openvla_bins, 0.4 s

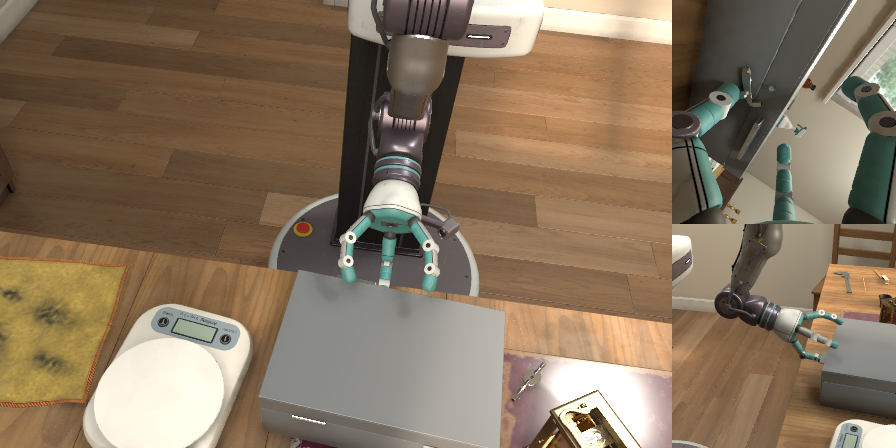R 57 70 750, -15 92 -36, -5 -37 -93, 86, tips 0 -47 123, 50 29 124, -39 22 123. Camera 703, 5 -66 -75

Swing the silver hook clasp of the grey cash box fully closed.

121 136 127 163 162 122 181 128 128 128 128 128 128 128 128 128
